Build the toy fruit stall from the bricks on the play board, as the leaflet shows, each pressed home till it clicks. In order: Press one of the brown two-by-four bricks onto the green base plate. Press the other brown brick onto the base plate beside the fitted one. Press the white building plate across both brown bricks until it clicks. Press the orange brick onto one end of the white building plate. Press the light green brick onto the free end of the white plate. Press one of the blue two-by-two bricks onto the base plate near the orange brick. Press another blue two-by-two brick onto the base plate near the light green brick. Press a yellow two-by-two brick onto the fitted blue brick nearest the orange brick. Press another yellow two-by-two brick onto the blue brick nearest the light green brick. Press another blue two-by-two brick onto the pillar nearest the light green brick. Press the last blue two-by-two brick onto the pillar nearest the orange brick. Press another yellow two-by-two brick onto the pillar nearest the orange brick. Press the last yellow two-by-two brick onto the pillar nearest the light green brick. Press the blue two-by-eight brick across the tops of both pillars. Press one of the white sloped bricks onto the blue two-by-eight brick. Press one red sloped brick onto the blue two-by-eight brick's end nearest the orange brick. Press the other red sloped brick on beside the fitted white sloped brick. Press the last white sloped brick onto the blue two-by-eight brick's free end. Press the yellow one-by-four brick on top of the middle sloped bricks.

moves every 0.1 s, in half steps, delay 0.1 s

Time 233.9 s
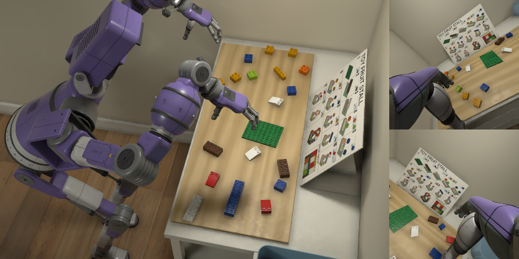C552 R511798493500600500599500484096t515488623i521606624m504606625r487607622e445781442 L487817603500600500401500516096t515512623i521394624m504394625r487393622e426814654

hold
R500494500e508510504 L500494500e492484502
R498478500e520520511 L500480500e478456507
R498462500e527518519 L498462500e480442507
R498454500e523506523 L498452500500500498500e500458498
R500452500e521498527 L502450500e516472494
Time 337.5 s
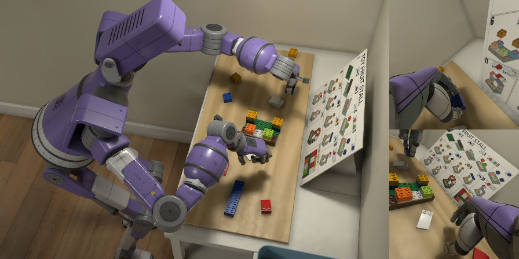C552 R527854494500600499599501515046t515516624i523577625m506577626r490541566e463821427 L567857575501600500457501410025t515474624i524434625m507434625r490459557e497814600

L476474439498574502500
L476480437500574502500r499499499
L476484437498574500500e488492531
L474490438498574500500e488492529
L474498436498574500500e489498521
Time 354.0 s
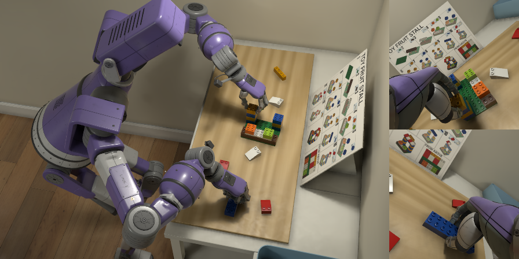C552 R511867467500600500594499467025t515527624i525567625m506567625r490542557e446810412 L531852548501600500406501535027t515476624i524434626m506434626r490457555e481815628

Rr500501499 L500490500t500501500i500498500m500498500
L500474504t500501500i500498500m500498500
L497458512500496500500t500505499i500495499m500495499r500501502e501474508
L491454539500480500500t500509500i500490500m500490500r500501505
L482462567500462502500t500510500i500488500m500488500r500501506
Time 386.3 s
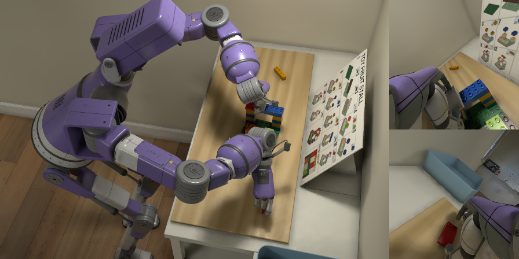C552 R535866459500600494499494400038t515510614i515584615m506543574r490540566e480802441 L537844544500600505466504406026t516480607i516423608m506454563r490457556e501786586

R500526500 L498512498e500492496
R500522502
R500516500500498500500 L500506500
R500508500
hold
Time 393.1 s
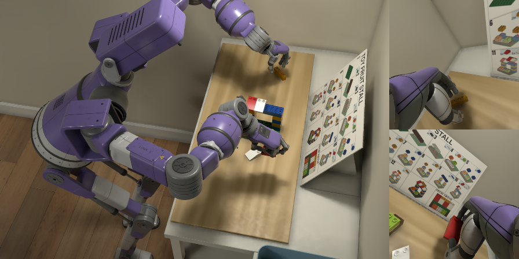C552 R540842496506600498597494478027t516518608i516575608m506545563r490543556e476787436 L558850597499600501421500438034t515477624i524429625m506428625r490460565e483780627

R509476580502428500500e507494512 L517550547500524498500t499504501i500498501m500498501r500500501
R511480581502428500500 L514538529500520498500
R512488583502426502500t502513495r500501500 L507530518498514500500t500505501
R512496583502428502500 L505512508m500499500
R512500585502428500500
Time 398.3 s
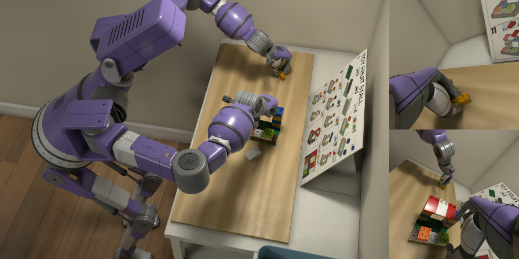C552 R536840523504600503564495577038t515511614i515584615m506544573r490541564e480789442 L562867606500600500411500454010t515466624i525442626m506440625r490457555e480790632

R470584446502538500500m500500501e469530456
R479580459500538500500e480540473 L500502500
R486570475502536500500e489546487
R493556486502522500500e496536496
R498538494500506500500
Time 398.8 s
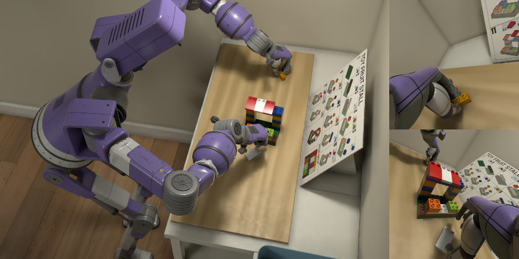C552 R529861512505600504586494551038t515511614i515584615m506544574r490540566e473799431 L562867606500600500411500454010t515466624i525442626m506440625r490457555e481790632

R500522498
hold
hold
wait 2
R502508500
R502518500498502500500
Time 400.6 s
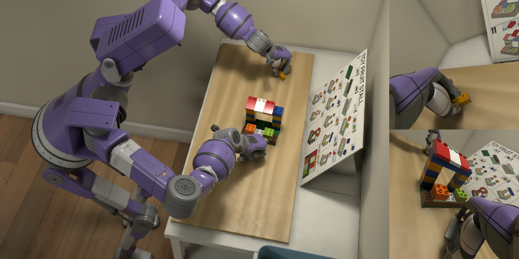C552 R529872511505600503587494549030t515516609i516578609m506544573r490540566e473807432 L562867606500600500411500454010t515466624i525442626m506440625r490457555e480790632

Rt500501499i500501500
Rt501506498i501496498m500500499r500500498
Rt501510497i501491496m500500497r500500497
Rt501511497i502490496
R500506500t501513497i502489496m500500497r500500497
Rt501514496m500500497r500500497
Rm500500497
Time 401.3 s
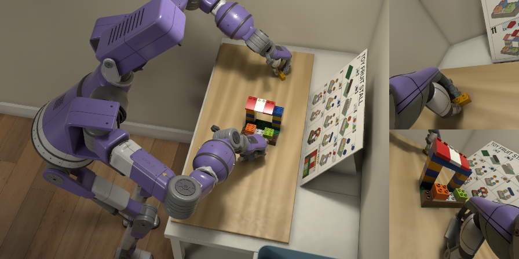C552 R529872511505600503587494549027t516518607i517576608m506544570r490540563e473807432 L562867606500600500411500454010t515466624i524442626m507440625r490457555e480790632

Rm500500497r500500497
Rm500500497
hold
R500502500m500500497r500501497
R502484502
R502462502500498500500
R507434508500484500500m500500498r500501499e504448498
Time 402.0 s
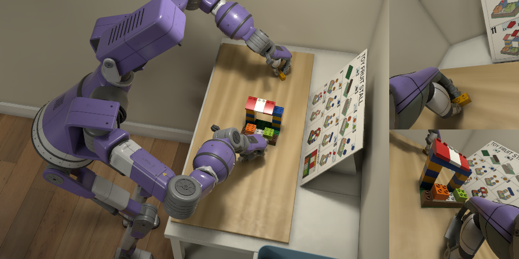C552 R529871511505600503587494549026t516519607i517576608m507545565r490541557e473806432 L562867606500600500411500454010t515466624i524442626m507440625r490457555e480790632

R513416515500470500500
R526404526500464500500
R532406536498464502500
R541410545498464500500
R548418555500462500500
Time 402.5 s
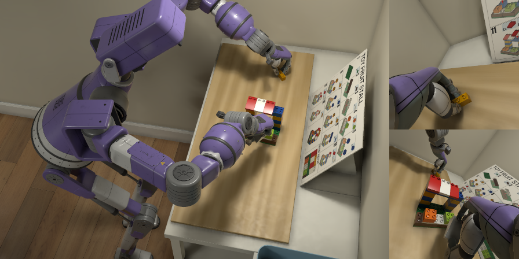C552 R534849517504600503572495569026t516519607i517576608m507545563r490542556e476791435 L562867606500600500411500454010t515466624i524442626m507440625r490457555e480790632

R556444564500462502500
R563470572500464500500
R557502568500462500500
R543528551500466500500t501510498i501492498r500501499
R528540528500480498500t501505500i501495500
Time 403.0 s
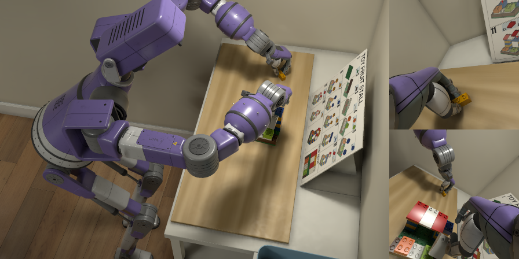C552 R549836534502600504543496590010t517530604i518566605m507545563r490542556e488792458 L562867606500600500411500454010t515466624i524442626m507440625r490457555e480790632

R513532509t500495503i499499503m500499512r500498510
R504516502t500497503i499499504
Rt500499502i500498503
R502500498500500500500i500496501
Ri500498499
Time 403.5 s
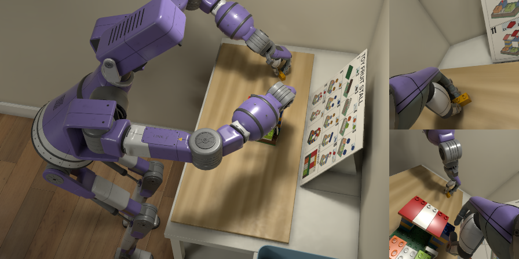C552 R553842538502600504535495594007t518531606i518563608m507543574r490540565e490797465 L562867606500600500411500454010t515466624i524442626m507440625r490457555e480790632

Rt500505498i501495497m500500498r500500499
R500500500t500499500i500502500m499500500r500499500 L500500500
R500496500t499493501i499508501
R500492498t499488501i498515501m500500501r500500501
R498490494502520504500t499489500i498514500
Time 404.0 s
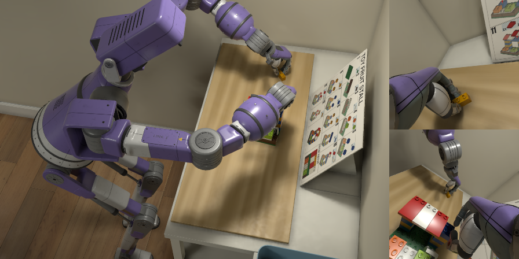C552 R553842538502600504535495594005t518532606i518562607m506544574r490540566e490797465 L562867606500600500411500454010t515466624i524442626m507440625r490457555e480790632

R495488486507548510500t499491501
R491490481511564511500t499494500
R486496477513570509500e483460449
R486500475513568509500e481456457
R486502475515570509500e482464465
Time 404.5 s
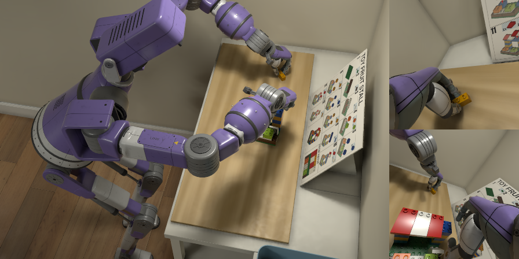C552 R551840534498599511571494570026t516519607i516575607m506544574r490540566e487791455 L562867606500600500411500454010t515466624i524442626m507440625r490457555e480790632

R489510481516568507500
R491520485516570503500
R493526490514568501500
R496526494516568499500
R496526498518570497500e511522521
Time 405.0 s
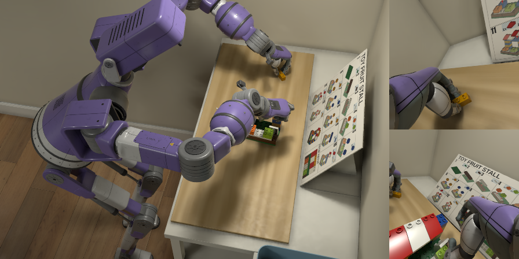C552 R548843530505597524599492512026t516518606i516575607m506544574r490540566e484787449 L562867606500600500411500454010t515466624i524442626m507440625r490457555e480790632

R496526498516570495500
R498526500510548495500
R498528502504522498500
R500526500 Lt506472488i496518492m499510496
R500522500
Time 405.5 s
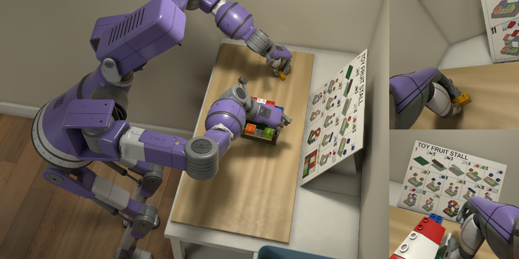C552 R548851529522593529592490463026t516518606i516576607m506544574r490540566e487794455 L562867606500600500411500454010t515466624i524442626m507440625r490457555e480790632

R500518500
R500512500
hold
R500502500
hold
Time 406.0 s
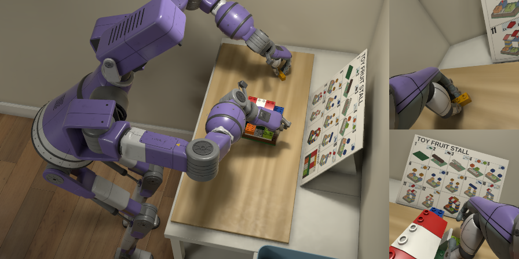C552 R548855529522593528592490463026t516518606i516576607m506544574r490540566e487797456 L562867606500600500411500454010t516466624i525442626m506440625r490457555e480790632

hold
R504510506
R507518510
R505522512498500502500e505506516
R503520512496500502500e505504518
R503518508494500502500e505504518
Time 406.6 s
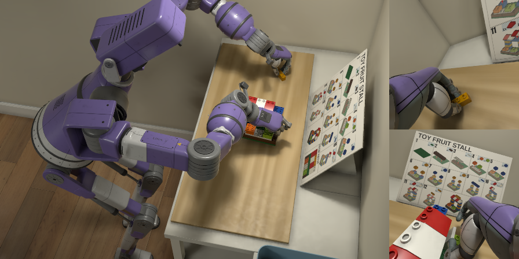C552 R549858531521594528592490463026t516518606i516576607m506544574r490540566e488798458 L562867606500600500411500454010t516466624i525442626m506440625r490457555e480790632

R502520504490500503500e505502520
R502516502488500503500
R500512500488500503500
R500510500490500503500
R500506498494500502500
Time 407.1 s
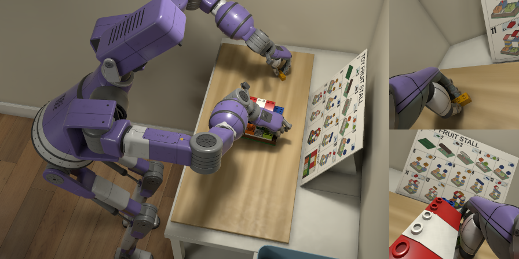C552 R549863532519596520593490464026t516518606i516576607m506544574r490540566e490799463 L562867606500600500411500454010t516466624i525442626m506440625r490457555e480790632

hold
hold
hold
Rt501505500i501495500
Rt501511500i501489500
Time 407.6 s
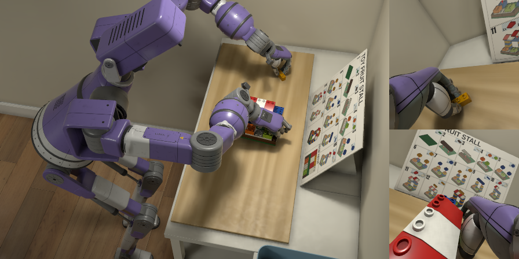C552 R549863531517597517593490464026t516518606i516575607m506544574r490540566e490799465 L562867606500600500411500454010t516466624i525442626m506440625r490457555e480790632

Rt501511500i501488500
Rt501508500i501489500
R500502500t499497499i500499499
Rt500499498i501497497m500500498r500500498
Rt500502497i501495496m500500497r500500497
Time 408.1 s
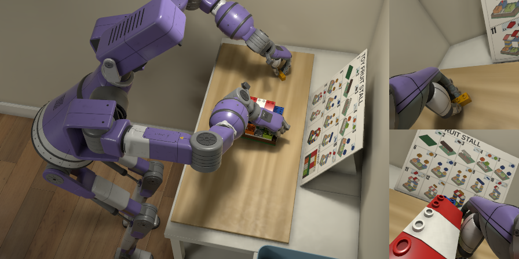C552 R549863531517597517593490464017t517523607i517567608m506544574r490540566e490799464 L562867606500600500411500454010t516466624i525442626m506440625r490457555e480790632

Rt500504498i501495498m500500497
Rt500507499i501494499m500500497r500500497
Ri501493499m500500497r500500497
Rm500500497
Rm500500497r500500497
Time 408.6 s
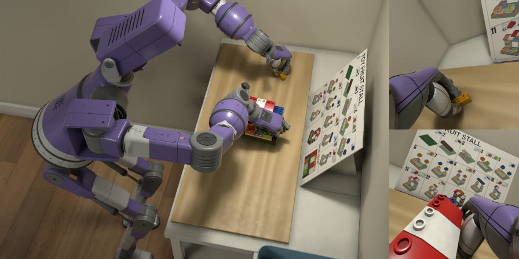C552 R549863532517597517593490464016t517524607i517567608m506544569r490540562e490799464 L562867606500600500411500454010t516466624i525442626m506440625r490457555e480790632

Rt500505497i501492497m500500497
R500500500m500500497r500501497
R502496500502500500500
R502490502506500498500m500500497r500501498
R502484500510500495500
R506482498512500495500m500501498r500501498
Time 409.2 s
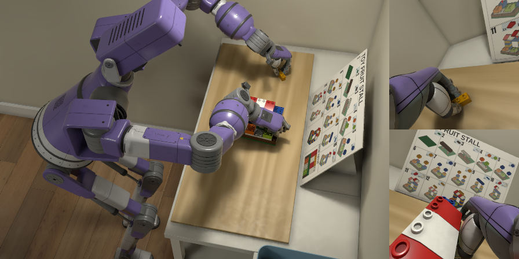C552 R549862532518597519593490464016t517524607i517567608m506544565r490541558e490799464 L562867606500600500411500454010t516466624i525442626m506440625r490457555e480790632

R512480493514500495500
R517480489516500495500 Lt504472488i495519492
R521480485514500495500
R517480477516500495500e488496463
R506484464520500495500e480500447
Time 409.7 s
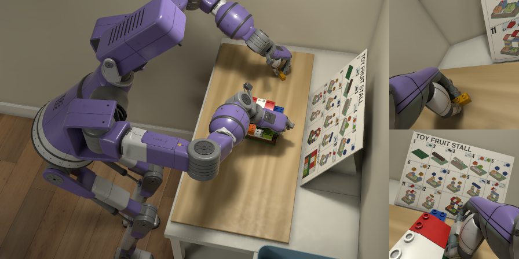C552 R553857530523592531592490463016t517524607i517567608m506545563r490542556e488799457 L562867606500600500411500454010t515466624i523442626m506440625r490457555e480790632

R495494448524500492500e467512426
R482506437527500490500e454526413
R467518430529500490500
R457528431531500490500
R458532441533500488500
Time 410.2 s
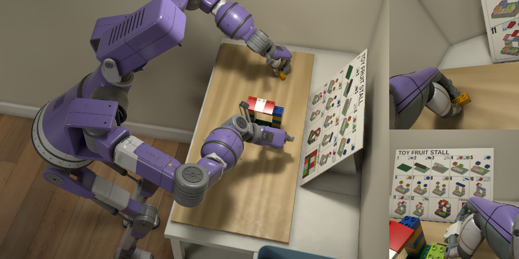C552 R550856516530581551591492460016t517524607i517567608m506545563r490542556e477804437 L562867606500600500411500454010t515466624i523442626m506440625r490457555e480790632

R463536452533500488500
R472532468527500490500
R485522483518500495500
R493514492510500497500
R498508498
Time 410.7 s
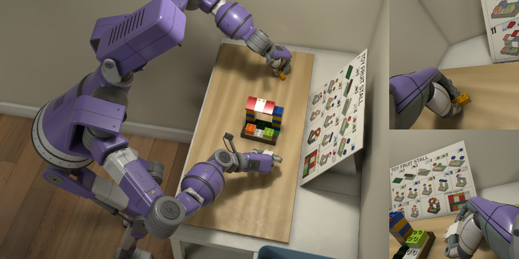C552 R541863505536562570591494458016t517524607i517567608m506545563r490542556e460818423 L562867606500600500411500454010t515466624i523442626m506440625r490457555e480790632

hold
hold
hold
R500506500e502496502
R500512498
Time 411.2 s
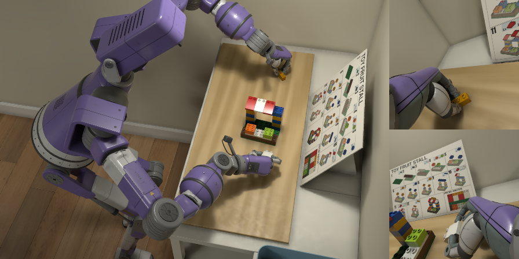C552 R541864505537560571591494458016t517524607i517567608m506545563r490542556e459819422 L562867606500600500411500454010t515466624i523442626m506440625r490457555e480790632

R500514494496500500500
R497514488490500503500
R495512486480500507500
R495512488473500510500
R497512492469500512500
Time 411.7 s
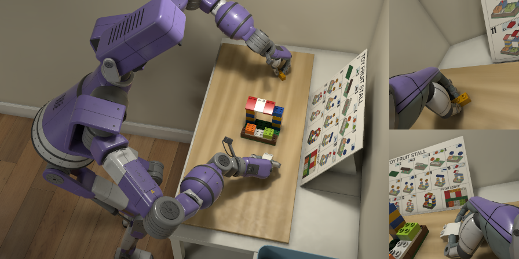C552 R540868502535569564591492459016t518525607i517567608m506545563r490542556e460817423 L562867606500600500411500454010t515466624i523442626m506440625r490457555e480790632

R497514492467500512500e533464518
R498512494467500512500
R500508496467500510500
R500506498471500510500
R500504500475500510500
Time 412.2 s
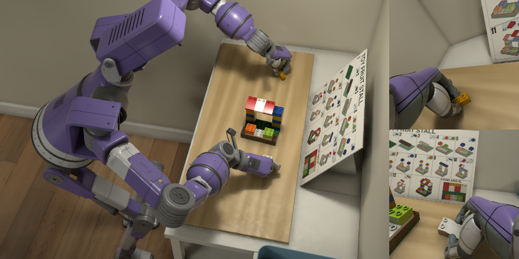C552 R539872500526588540592490462016t518525606i517567608m506545563r490542556e468809427 L562867606500600500411500454010t515466624i523442626m506440625r490457555e480790632

R500504498484500505500
Rt497504498r500501500
hold
hold
R500500500500500500500
hold
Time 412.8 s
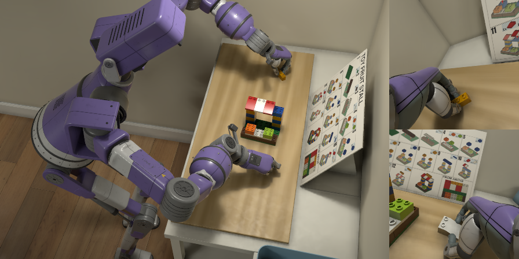C552 R539872500523592531592490463016t519525606i517567608m506545563r490543556e471807430 L562867606500600500411500454010t515466624i523442626m506440625r490457555e480790632

hold
hold
R500500500500500500500 Lt503472488i497518492
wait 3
Rt498503499i501494497
Rt499501499i500498499
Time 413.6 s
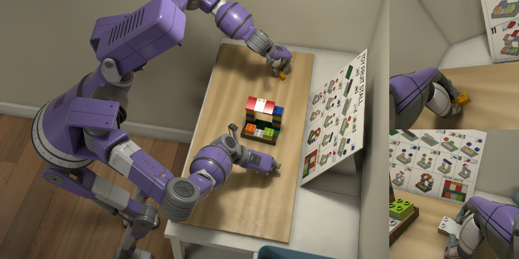C552 R539872500523592531592490462016t518525606i517567608m506545563r490543556e471807430 L562867606500600500411500454010t514466624i521442626m506440625r490457555e480790632

Rt500499500i500501500
Rt500498500
Rt500497500i500502500
Rt500497500i500502500
Rt499494500i499508500m500499502r500499502
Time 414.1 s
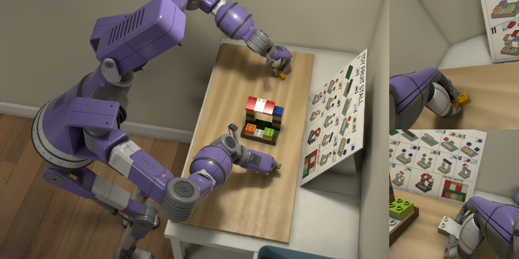C552 R539872499523592531592490463018t518523606i517569608m506545563r490543556e471807430 L562867606500600500411500454010t514466624i521442626m506440625r490457555e480790632

Rt498490505i498511503m500499506r500499505
Rt497491505i498511504m500498507r500499505
Rm500499507r500499505
Rt497496503i500502502m500500506r500499505
R500502500t497496502r500499504
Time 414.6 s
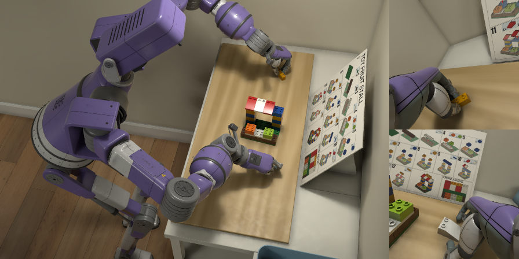C552 R539871499523592531592490463032t516515610i515582612m506543570r490542561e471807430 L562867606500600500411500454010t514466624i521442626m506440625r490457555e480790632

R500498500t498496501r500499503
R498488500t498495501r500499502
R498474500496494500500m500500501
R502462504476468502500t501499500
R505460508456442505500t501501500e515432513
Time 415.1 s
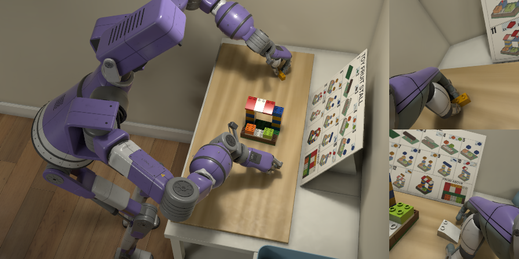C552 R539868499522593530593490464037t514510612i515582613m506543574r490540566e471805430 L562867606500600500411500454010t514466624i521442626m506440625r490457555e480790632

R505470510450432507500e517422519
R503484508457432511500
R503492508465432512500t500501500
R504496506473432514500
R502500504483434513500
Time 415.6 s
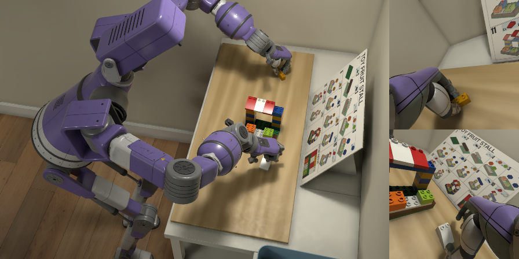C552 R539862500505600500596495527036t515511612i515582613m506543574r490540566e475788434 L562867606500600500411500454010t514466624i521442626m506440625r490457555e480790632

R500500504493436511500
R500500502502438506500
R502500502508440503500e495552482
R500508500512438501500e493588478
R498518498518434497500e493596486
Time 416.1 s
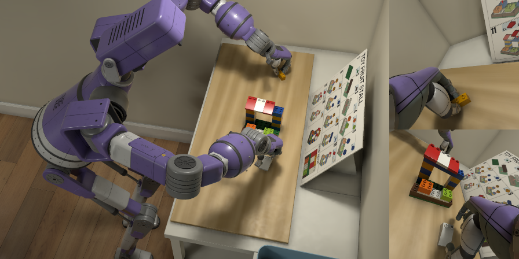C552 R540862501500600495564504577035t515512612i515582613m506543574r490540566e475789435 L562867606500600500411500454010t514466624i521442626m506440625r490457555e480790632

R498518498516448495500
R500508500508478497500
hold
hold
R498502500
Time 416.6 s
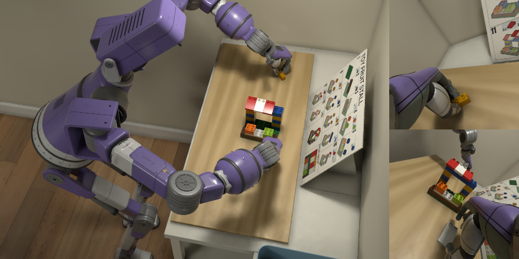C552 R540865501502600506534494594035t515512612i515582613m506543574r490540566e475803433 L562867606500600500411500454010t514466624i521442626m506440625r490457555e480790632

R498508502500502498500
R498518502500506498500
R498526500500510500500
R498526500500510500500
R500522500500506500500
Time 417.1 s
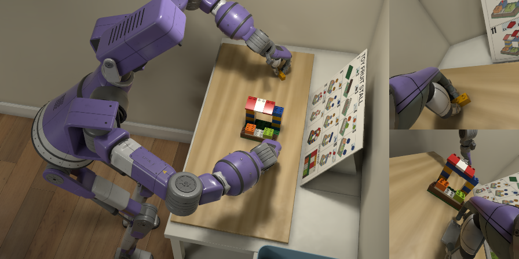C552 R539869502502600506539494592035t515512612i515582613m506543574r490540566e474804433 L562867606500600500411500454010t514466624i521442626m506440625r490457555e480790632

R500514500
R500508500
hold
hold
R500508500t502505495i501495495
R500512500t502511495i501489495
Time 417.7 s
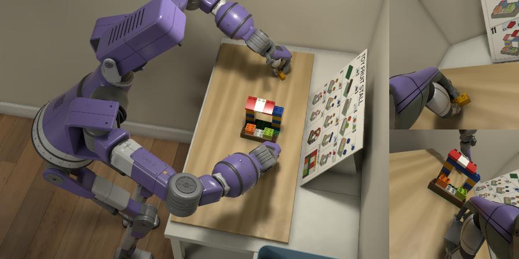C552 R539871502503600505540494591035t515512612i515581613m506543574r490540566e474805433 L562867606500600500411500454010t514466624i521442626m506440625r490457555e480790632

Rt502511495i501489495
R500508500t501510498i500501500
Rt499501499i500500499m500501500r500500499
Rt500506499i501495498m500500498r500500497
Rt500509498i501489497m500500497
Ri501490497m500500497r500500497
Rt501514496i502488495m500500497r500500497
R500506500500500500500m500500497
